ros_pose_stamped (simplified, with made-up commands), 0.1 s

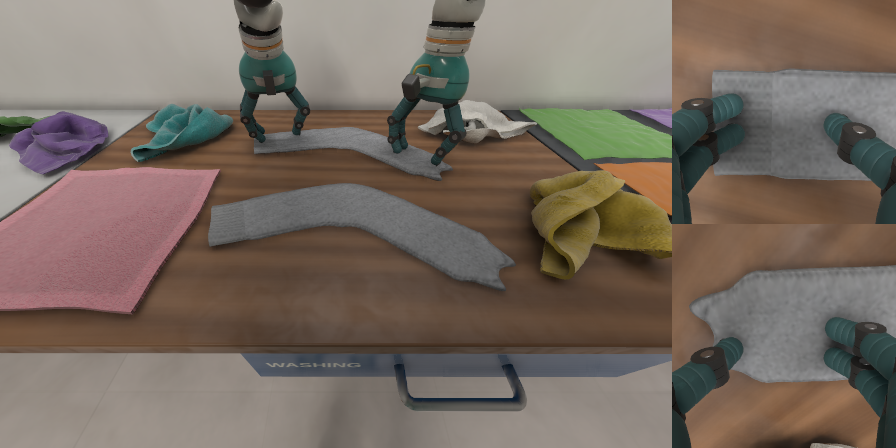R 594 -151 824, -1 1 -100, 68 73 0, 56, tips 0 -37 145, 12 36 147, -12 36 147. L 670 119 827, 28 7 -96, 22 -98 0, 55, tips 0 36 146, 12 -35 146, -12 -35 146. Base. Head 0 45. Camera 189 0 1036, 71 0 -71, 0 -100 0
right_pose: {position: {x: 0.5937, y: -0.1508, z: 0.8236}, orientation: {x: -0.368, y: -0.930, z: -0.001, w: 0.005}}
right_gripper: {position: 0.0558}
right_thumb: {thumb_x: 0.0000, thumb_y: -0.0371, thumb_z: 0.1453}
right_index: {index_x: 0.0115, index_y: 0.0358, index_z: 0.1468}
right_middle: {middle_x: -0.0115, middle_y: 0.0358, middle_z: 0.1468}
left_pose: {position: {x: 0.6702, y: 0.1189, z: 0.8272}, orientation: {x: -0.983, y: -0.110, z: -0.145, w: 0.018}}
left_gripper: {position: 0.0548}
left_thumb: {thumb_x: 0.0000, thumb_y: 0.0365, thumb_z: 0.1456}
left_index: {index_x: 0.0115, index_y: -0.0354, index_z: 0.1465}
left_middle: {middle_x: -0.0115, middle_y: -0.0354, middle_z: 0.1465}
base: {forward: 0.0000, left: 0.0000, turn_left: 0.000}
head: {pan: 0.001, tilt: 0.785}

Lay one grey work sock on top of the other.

right_pose: {position: {x: 0.5937, y: -0.1508, z: 0.8227}, orientation: {x: -0.368, y: -0.930, z: -0.001, w: 0.005}}
right_thumb: {thumb_x: 0.0000, thumb_y: -0.0364, thumb_z: 0.1460}
right_index: {index_x: 0.0115, index_y: 0.0358, index_z: 0.1470}
right_middle: {middle_x: -0.0115, middle_y: 0.0358, middle_z: 0.1470}
left_pose: {position: {x: 0.6712, y: 0.1189, z: 0.8262}, orientation: {x: -0.983, y: -0.110, z: -0.145, w: 0.018}}
left_gripper: {position: 0.0552}
left_thumb: {thumb_x: 0.0000, thumb_y: 0.0368, thumb_z: 0.1457}
left_index: {index_x: 0.0115, index_y: -0.0357, index_z: 0.1465}
left_middle: {middle_x: -0.0115, middle_y: -0.0357, middle_z: 0.1465}
base: {forward: 0.0000, left: -0.0001, turn_left: 0.000}
